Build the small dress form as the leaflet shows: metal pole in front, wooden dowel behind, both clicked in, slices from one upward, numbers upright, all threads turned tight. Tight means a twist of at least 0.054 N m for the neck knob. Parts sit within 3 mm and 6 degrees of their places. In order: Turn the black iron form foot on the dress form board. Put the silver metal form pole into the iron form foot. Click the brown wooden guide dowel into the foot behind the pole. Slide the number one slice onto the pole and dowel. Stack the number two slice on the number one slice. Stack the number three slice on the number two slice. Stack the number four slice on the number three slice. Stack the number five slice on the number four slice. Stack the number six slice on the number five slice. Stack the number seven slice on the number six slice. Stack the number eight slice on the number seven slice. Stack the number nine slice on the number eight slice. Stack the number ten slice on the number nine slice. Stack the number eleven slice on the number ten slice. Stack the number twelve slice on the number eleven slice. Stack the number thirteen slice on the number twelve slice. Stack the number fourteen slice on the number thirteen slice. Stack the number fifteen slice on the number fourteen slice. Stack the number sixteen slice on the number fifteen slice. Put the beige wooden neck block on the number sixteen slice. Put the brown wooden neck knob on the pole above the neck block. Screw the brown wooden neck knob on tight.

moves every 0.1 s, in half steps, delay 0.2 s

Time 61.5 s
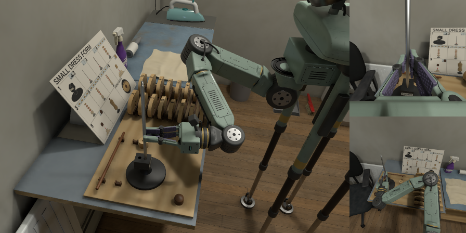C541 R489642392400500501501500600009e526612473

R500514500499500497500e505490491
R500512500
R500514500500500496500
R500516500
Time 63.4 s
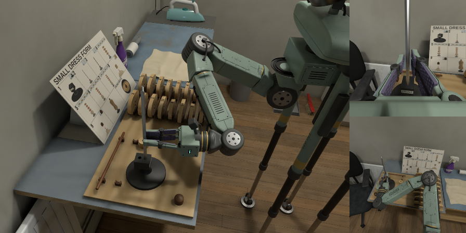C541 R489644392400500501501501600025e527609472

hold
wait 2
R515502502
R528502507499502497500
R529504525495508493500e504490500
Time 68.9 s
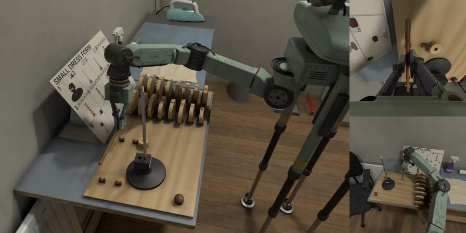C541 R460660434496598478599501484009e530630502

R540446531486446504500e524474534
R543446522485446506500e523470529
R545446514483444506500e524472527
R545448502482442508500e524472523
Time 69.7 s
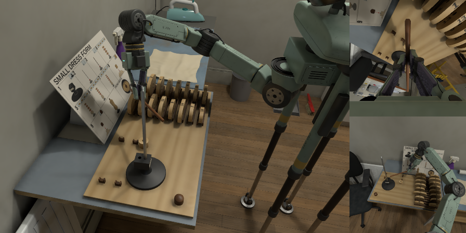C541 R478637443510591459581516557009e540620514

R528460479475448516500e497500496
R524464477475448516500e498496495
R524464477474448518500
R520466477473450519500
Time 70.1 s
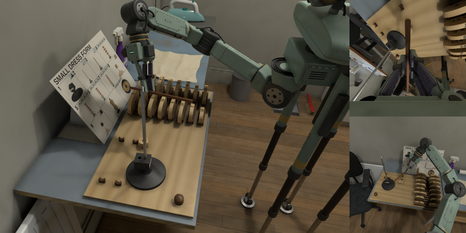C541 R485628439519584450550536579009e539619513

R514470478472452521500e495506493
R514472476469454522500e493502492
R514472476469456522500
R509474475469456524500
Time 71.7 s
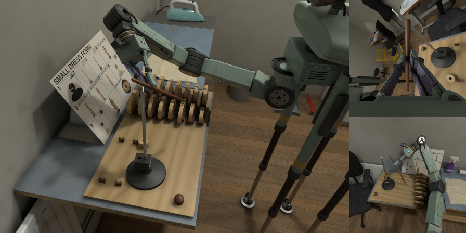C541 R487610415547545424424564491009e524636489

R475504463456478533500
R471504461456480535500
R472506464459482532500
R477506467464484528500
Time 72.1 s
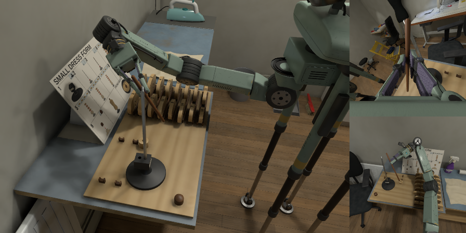C541 R481610407552532421416534458009e522639479

R482508471471488523500
R492516473480492516500
R504522472488496509500
R510526474495498504500
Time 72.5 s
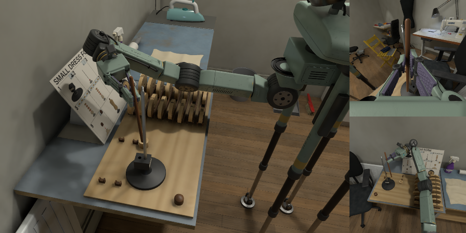C541 R477612401556523420417505444009e520640470

R512522479
R508512490
R503504499
hold
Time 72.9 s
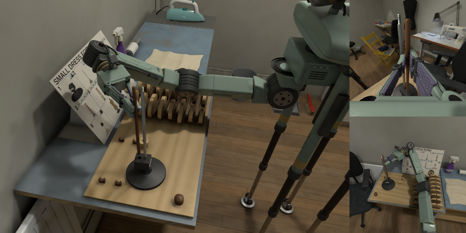C541 R479617395556522420418501442009e520645470

hold
hold
Re500490512
Re501480523
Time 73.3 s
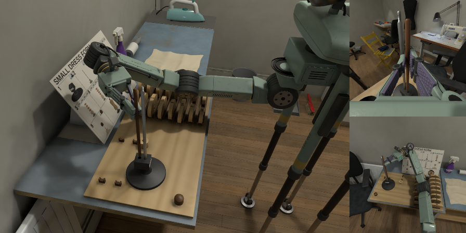C541 R479617395556522420418501443009e520646470

R500500500
hold
Re506462531
Re507446541
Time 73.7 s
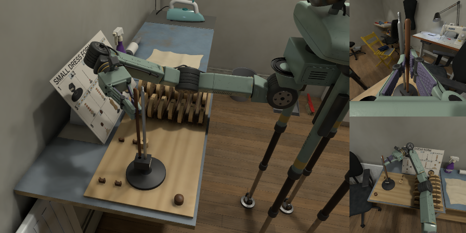C541 R479617395556522420418501443009e521643473

Re506458526
Re505464516
Re507464516
Re506470510
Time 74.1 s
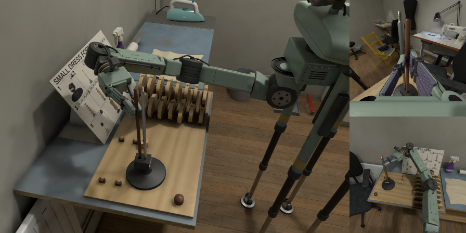C541 R479617395556521420418501442009e522633480

hold
hold
hold
R500504500499500502500
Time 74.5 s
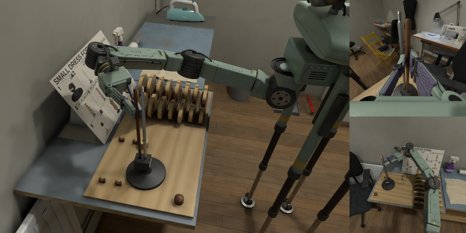C541 R479617395556522420418501443009e523629481

R498510499
R498512499
R500514500
R500512500
R500510500
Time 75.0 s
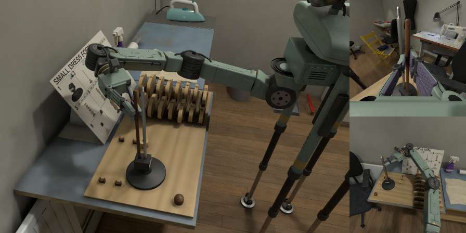C541 R479619395556521420418500443009e523631482

R500506500
hold
hold
R500510500
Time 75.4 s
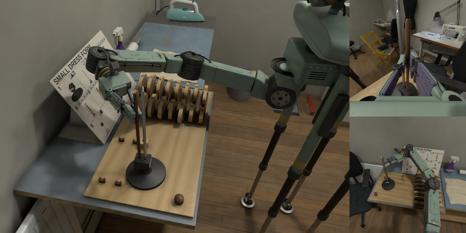C541 R479621395556522420418500443009e523631482

R500520500
R500524500
R500522500
R500516500
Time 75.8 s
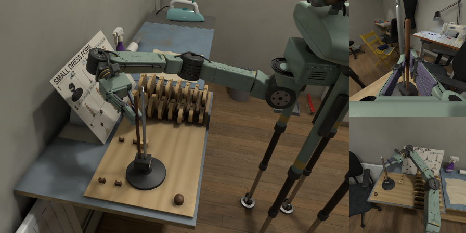C541 R479624395556522420418500443009e523634483

R500512500
R500514500501500503500
R498516499
R497518498
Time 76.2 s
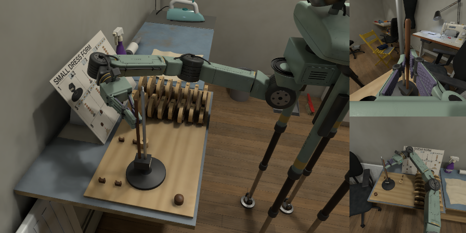C541 R479626395556521420418499443009e523635484

R498518499503500502500
R498512499503500502500
R498506499502500501500
R498500499
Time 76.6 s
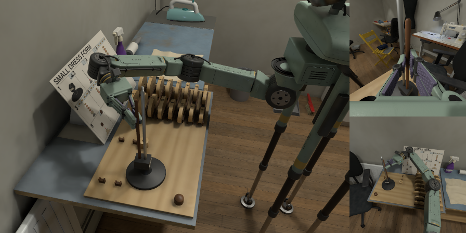C541 R479626395556521420418499443009e523635484

R498496499500500500500
hold
hold
hold
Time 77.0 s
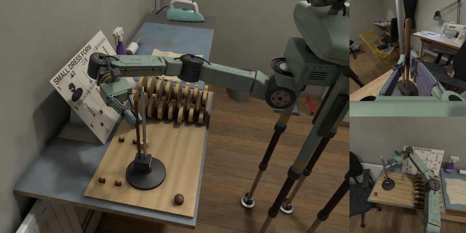C541 R479626395556521420418500443009e523635484

R498498499500500500515
hold
hold
R500500500
hold
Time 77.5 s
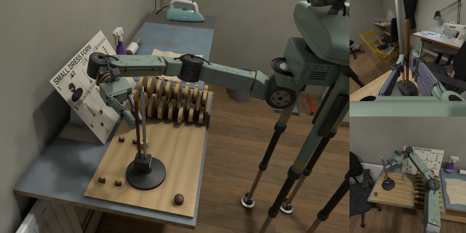C541 R479626395556521420418500442021e523635483

hold
R499500502
R496500507
R490496515
R486494522
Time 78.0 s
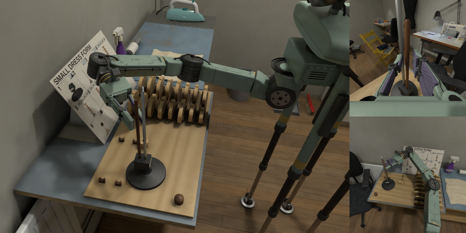C541 R479626395556521420418500443024e523635483

R485494523
R487494520
R490496515
R493498508
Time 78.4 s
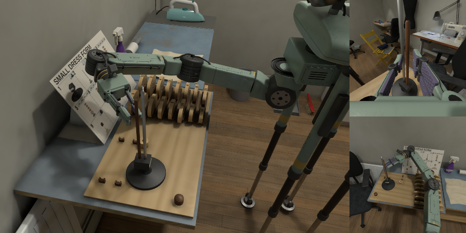C541 R475625400556521420418500443024e523633482

hold
hold
hold
B500499500
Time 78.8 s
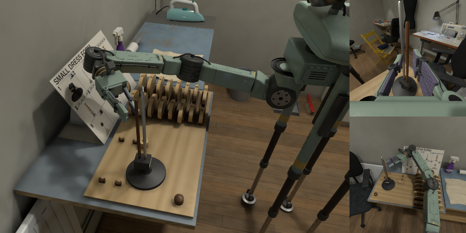C541 R474625402556521420418500443024e522633480

B499496500
B497490500
B495483500
B493476500
B491470500
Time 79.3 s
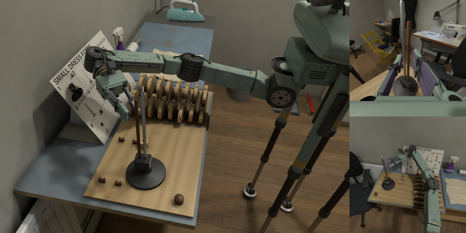C541 R475625404556521420418500442024e524633484

B490466500
B490464500
B489461500
B489461500
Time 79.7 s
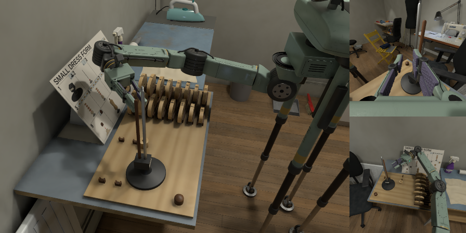C541 R480625418556521420418500443024e529633499

B489462500
B489464500
B490468500
B492473500
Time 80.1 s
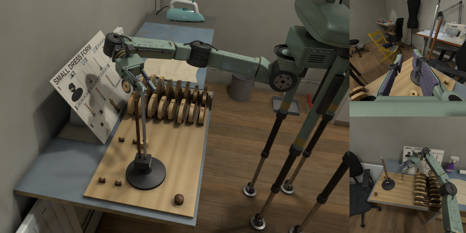C541 R486625434556521420418500443024e536633515

B494478500
B496484500
B498492500
hold
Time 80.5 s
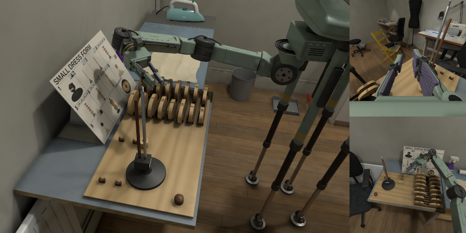C541 R491625446556521420418500443024e539633525

hold
hold
hold
hold
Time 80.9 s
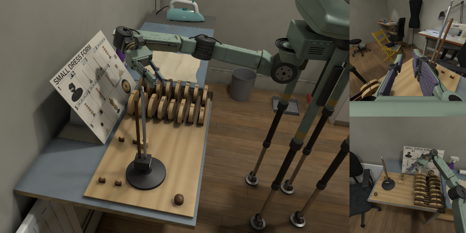C541 R491625446556521420418500443024e539633525

hold
R500504504506502501506
R498508508512502502500
R498512512520504502500
R498518515529506502500
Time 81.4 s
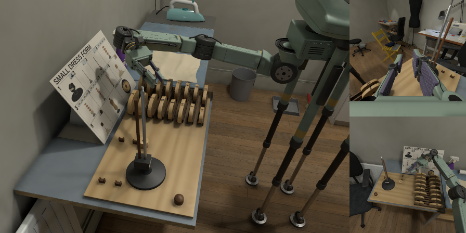C541 R491625447555524420418501443025e540632526

R497520521534506505500
R496522523537508504500
R495522522537510504500
R495520522536510506500
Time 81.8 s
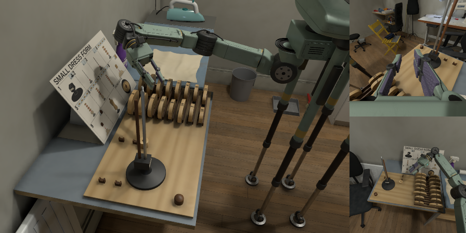C541 R490629451551542425415511448030e541625528

R496522523535510508500
R496522523533512507500
R495520522533514507500
R495520522535514508500
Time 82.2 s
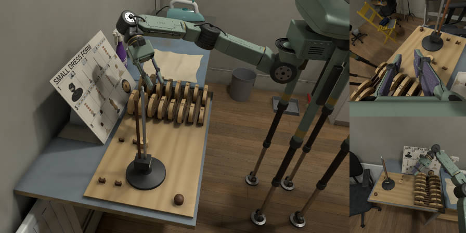C541 R490634456543563436411520460030e543619530

R496522523535514508500
R496520523532516509500
R495520525531516510500e519460511
R496520523531516510500
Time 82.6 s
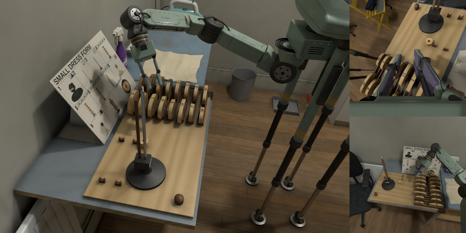C541 R488639461533580450406523476030e547612533

R496520523530516512500
R495520522530516512500e510486510
R495520522530518512500e503502511
R495520522529518514500e502506513
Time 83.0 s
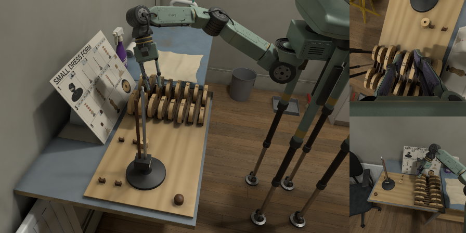C541 R488643466520592467402519493030e550605534

R495520525528520516500e504502514
R496522523526518515500e503502511
R496538520524516514500e499512511
R496552516519514511500
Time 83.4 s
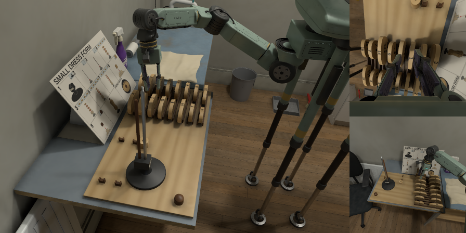C541 R486648472507599485401508510030e551606537

R498560508510508506500
R501558503
R500548500
R500536500
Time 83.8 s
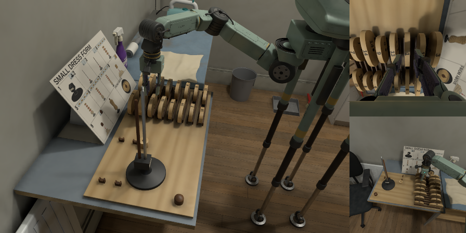C541 R486659474500600497402500519030e550610540

R500518500
hold
hold
R500498500500500500470
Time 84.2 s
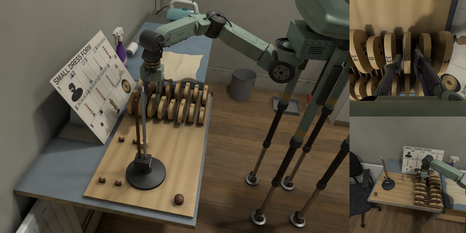C541 R486666474500600497402500519030e549612541

hold
hold
hold
hold
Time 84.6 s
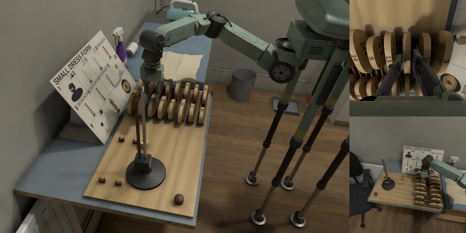C541 R486666474500600497402500519015e549612540

hold
hold
hold
R500498500
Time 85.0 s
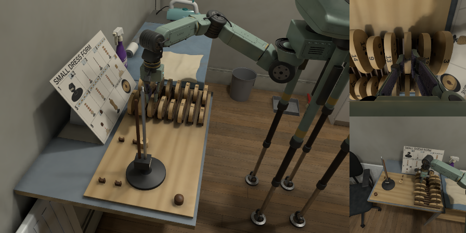C541 R486666474500600497402500519015e549612540

R500484500
R500464500
R500434500
R502414497501500503500
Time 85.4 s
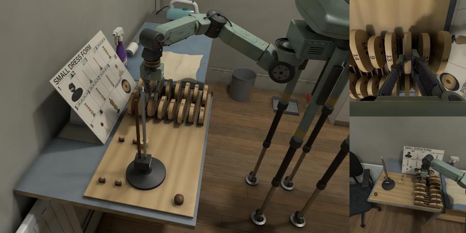C541 R486662474500600497402500519015e550610540

R504408481501498510500e508468482
R505412466503498520500e505478482
R505424455504500530500e503486486
R506434444503498536500e499492486
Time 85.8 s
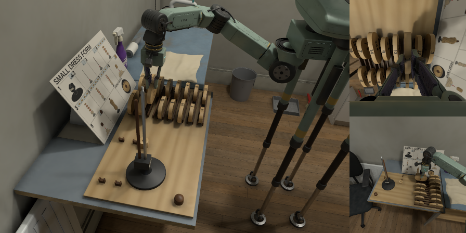C541 R486640469489599498402489518015e551604536

R506438439505498537500e499490481
R505440441505498537500e498490478
R504442443505498537500e497490476
R504442443503498536500e496492470
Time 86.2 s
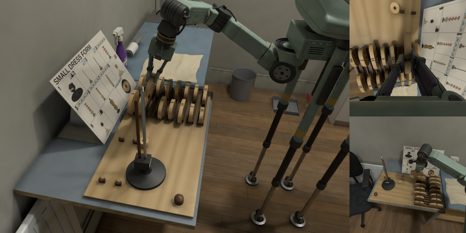C541 R488628458464593500408465516015e551601532

R505440441504498539500e496492466
R504442443505500537500e496492461
R503442445505500537500e495492456
R504442443505498537500e494496453
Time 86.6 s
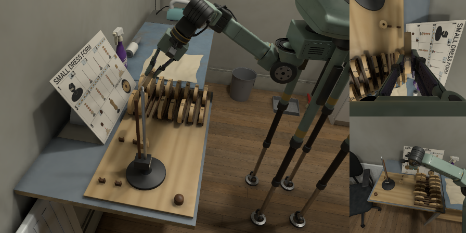C541 R488615445440580503421440514015e550599524

R505442441506498538500e497496452
R505442441506500538500e497496448
R506444439505500540500e498498446
R505448441505500537500e498502446
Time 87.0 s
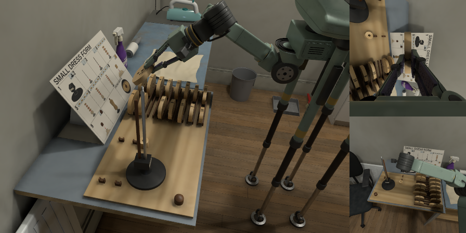C541 R489602432420560506441420510015e549598512

R507452438505500537500e500502443
R506456435506500538500e506494444
R507464433506500538500e514488446
R509472430506498538500e515490444
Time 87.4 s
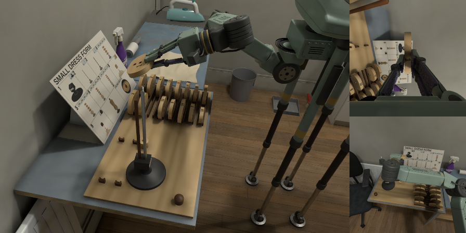C541 R491591418407535508466406506015e550598500

R513484427507498536500
R513496427505500532500
R510510432504500525500
R508522440502500517500
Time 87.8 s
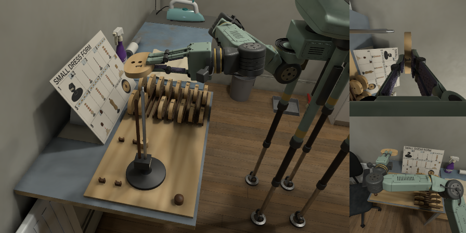C541 R493587403401508509492400502015e553597486

R505524457
R506520469501498503500
R503510486
hold
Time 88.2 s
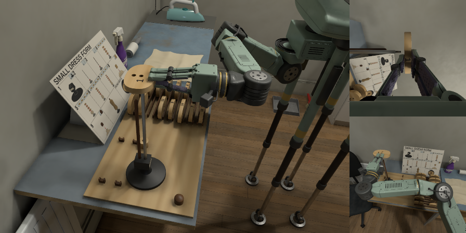C541 R495592392400500509500400501015e554600477

R500500500
hold
R501502498
R501512498
R501524498500502500500
